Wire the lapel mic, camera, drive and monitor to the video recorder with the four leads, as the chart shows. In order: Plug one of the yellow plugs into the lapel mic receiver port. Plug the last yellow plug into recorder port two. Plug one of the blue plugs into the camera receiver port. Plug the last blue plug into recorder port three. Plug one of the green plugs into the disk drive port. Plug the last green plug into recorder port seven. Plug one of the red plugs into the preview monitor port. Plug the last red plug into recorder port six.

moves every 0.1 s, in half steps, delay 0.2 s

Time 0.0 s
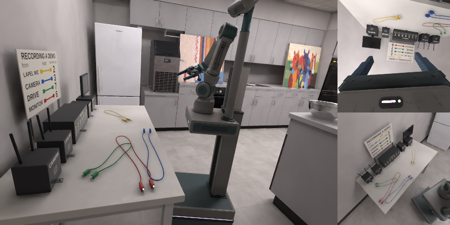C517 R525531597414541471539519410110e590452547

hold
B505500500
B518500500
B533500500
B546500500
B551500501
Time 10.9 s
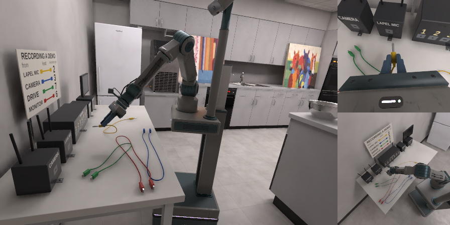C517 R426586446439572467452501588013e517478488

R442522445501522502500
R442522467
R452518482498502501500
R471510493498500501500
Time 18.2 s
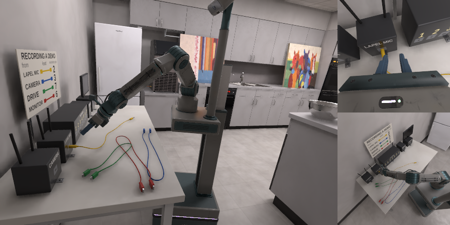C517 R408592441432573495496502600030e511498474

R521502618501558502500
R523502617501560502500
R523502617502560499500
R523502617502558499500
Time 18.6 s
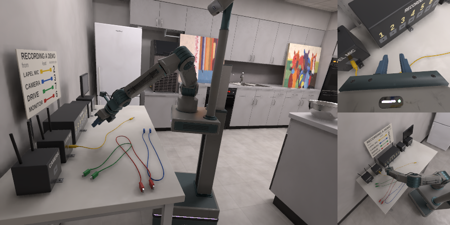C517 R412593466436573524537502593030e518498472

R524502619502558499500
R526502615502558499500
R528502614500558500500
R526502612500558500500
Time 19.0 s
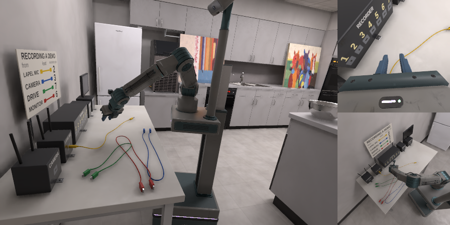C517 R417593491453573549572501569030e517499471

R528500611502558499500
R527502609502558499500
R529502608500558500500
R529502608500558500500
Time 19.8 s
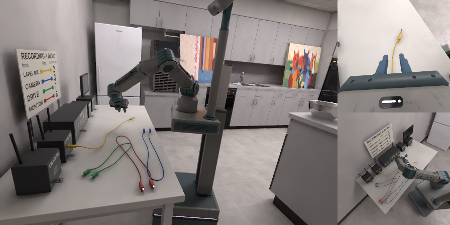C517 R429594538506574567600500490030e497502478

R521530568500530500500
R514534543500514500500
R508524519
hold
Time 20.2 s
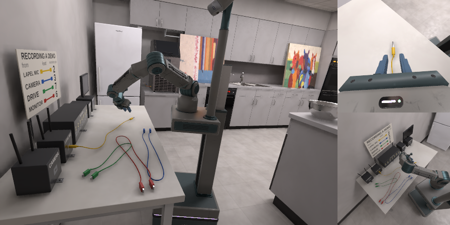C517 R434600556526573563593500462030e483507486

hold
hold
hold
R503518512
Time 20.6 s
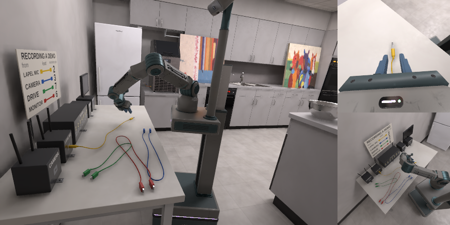C517 R434601556526573563593500462030e482508486

R505534526
R507544532
R508546531
R507542524500498500500
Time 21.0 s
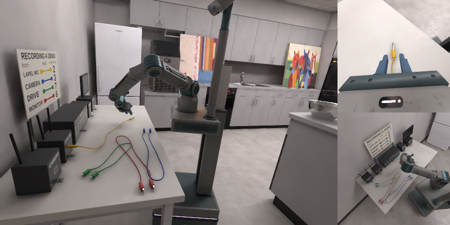C517 R435606560526573563593500462030e481510486

R505536518
R505532511
R503526508
R501514504
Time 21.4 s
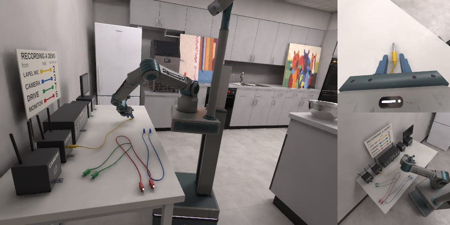C517 R436615565526573564593500463030e477515488

R501504502
hold
R500500500500500500470
hold
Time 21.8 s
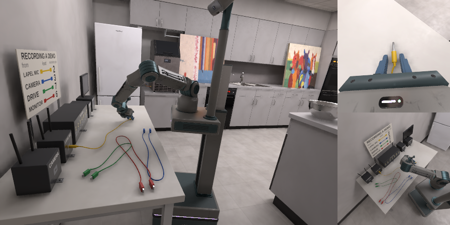C517 R437617565525573564593500463030e475518488

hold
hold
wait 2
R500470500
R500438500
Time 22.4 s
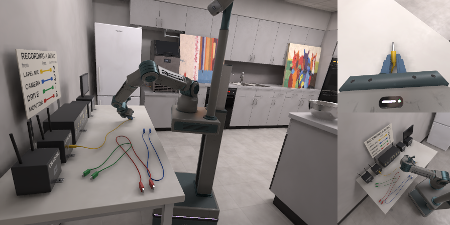C517 R437617565525573564593500463013e475518488

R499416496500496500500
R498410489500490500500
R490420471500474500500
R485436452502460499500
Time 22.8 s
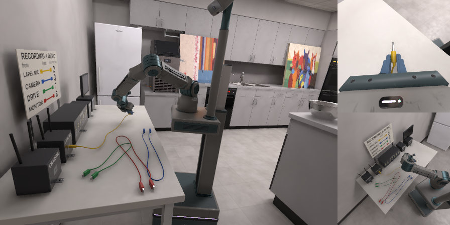C517 R436604565524573564594500465014e479510488

R481460438502450499500
R477482433502444499500
R476492432500442500500
R475494430500444500500
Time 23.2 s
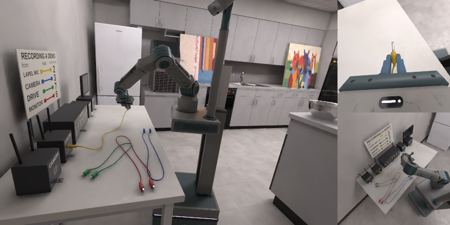C517 R433592554503573568600500496013e493498484

R477492429500444500500
R476492427500442500500
R477492426500442500500
R477494426500444500500
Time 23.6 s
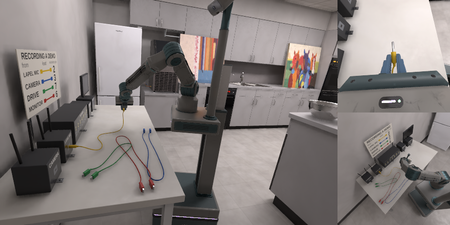C517 R428591539474573563593500538013e506494479

R479494425500444500500
R478494423500442500500
R481494424500442500500
R481492424499444498500
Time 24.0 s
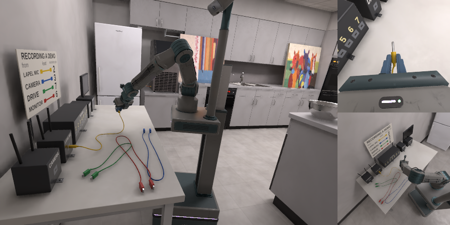C517 R423589522450573547569500573013e516489478

R482492423499444498500
R482494423500442500500
R482494423500442500500
R480496422499444498500
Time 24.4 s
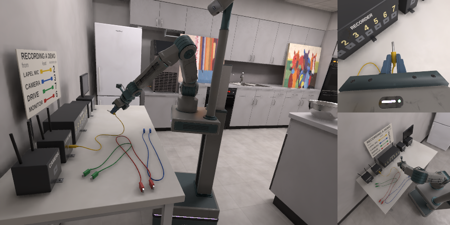C517 R419587506436573523533499594013e520484481

R470500422497446499500
R457506421498448501500e449496522
R442516431500458500500e435512517
R432524444500470500500e425524517
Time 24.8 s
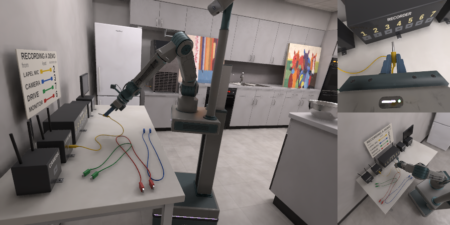C517 R414587489432573495492500600013e516480486

R433526465499484498500e433528511
R447522482e450526507
R471512493e472516502
R490504499e491506501
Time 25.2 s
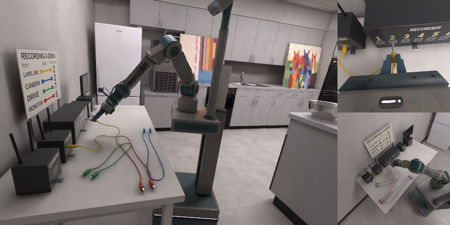C517 R401592478434573482473500596013e502484489

Re499500498
hold
hold
R498516501503500493500
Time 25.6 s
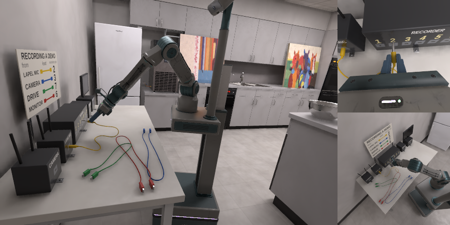C517 R399593477434573482473500596013e498486489

R496532501503500486500
R494540502503500483500
R496538501502500482500
R494534499503500483500
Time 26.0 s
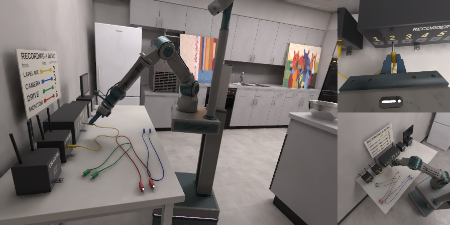C517 R398597477439578483474500596013e494486493

R490530499503498483500
R486524497502498489500
R481512496500500493500
hold
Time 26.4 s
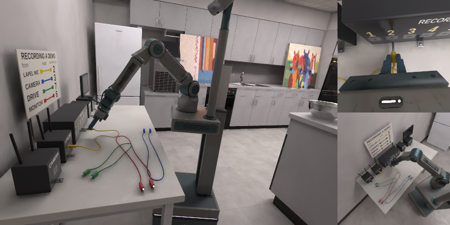C517 R396605477450585485473501596013e477487510

R496500501
hold
hold
hold
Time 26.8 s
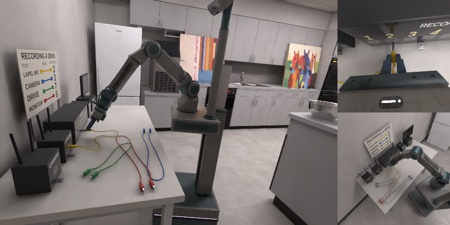C517 R395605476451586485473502596013e474489513

R499500498
R497500495498498501500
R495500496
R492500498
R489500498
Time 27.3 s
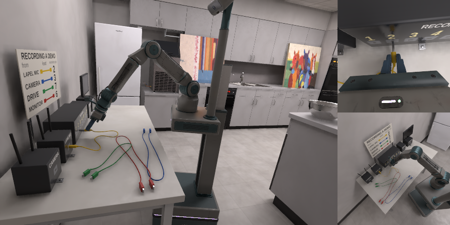C517 R394606475451586484472502596013e474489513

R490500499
R490500499
R490500499
R489500498
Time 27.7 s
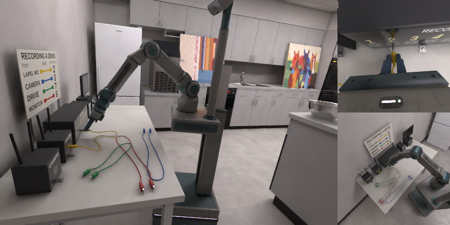C517 R392605475451585484472502596013e472490514

R485500496
R481500496
R477500494
R472498494
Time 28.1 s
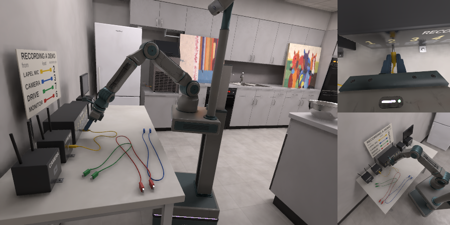C517 R392606475452586485472502596013e470491516

R471498493
R471498493
R471498493
R475500495
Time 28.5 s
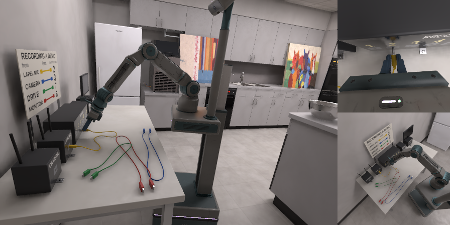C517 R390605474452587484472502596014e469492518

R472500494
R481502496
R478502496
R478502496
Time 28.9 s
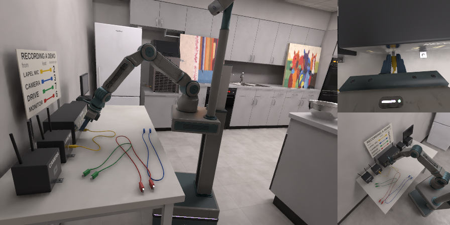C517 R387605473452586484472502596013e467494519

hold
hold
hold
R492500498
R499500498499500503510
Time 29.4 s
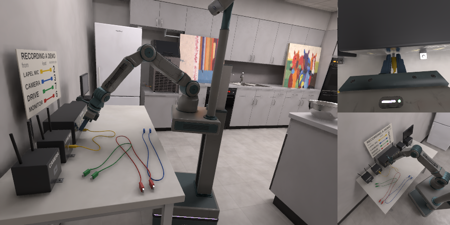C517 R386605473452586484472502596013e466495519

R499500498499500503508
hold
hold
R503498501
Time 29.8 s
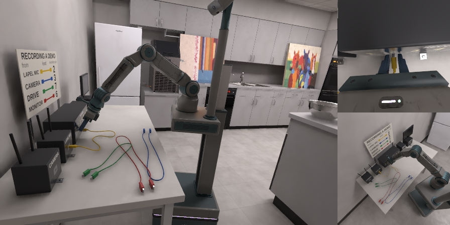C517 R386605473451586484472502596021e467494519

R518498505
R530498509
R526498507
hold
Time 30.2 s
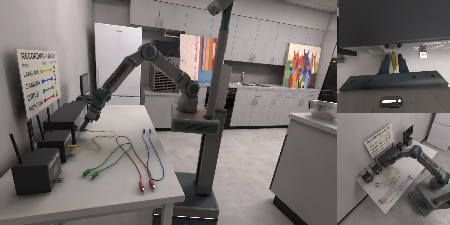C517 R388605473451586484472502596021e468493517

hold
hold
R500500500500500500479
hold
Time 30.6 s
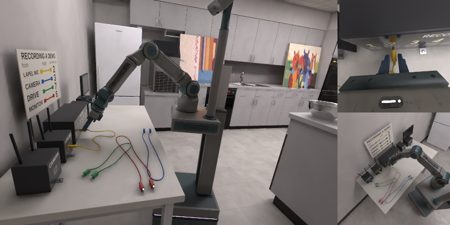C517 R390605474451586484472502596021e471491516

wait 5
R499500498
R496500498e494504506
R491500497e492506510
R488500496e491508508
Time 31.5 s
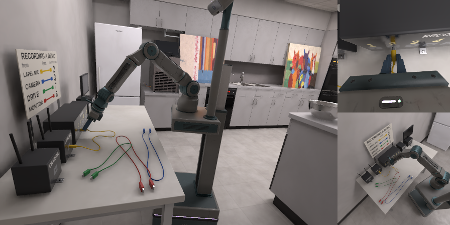C517 R390605474451586484472502596013e471491516

R482500495
R478500493
R473500492
R473500492
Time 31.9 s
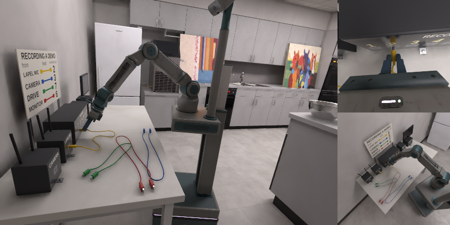C517 R390605474452587485472502596013e469492518

R473500492
R478500493
hold
hold
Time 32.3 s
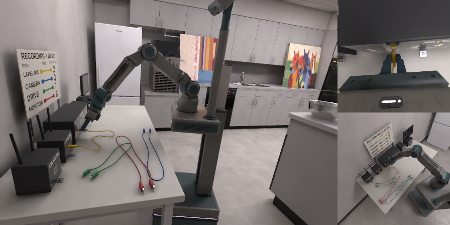C517 R388605473452586485473502596013e467494519

hold
R487500494
R484500494
R482500495
hold
R489500495
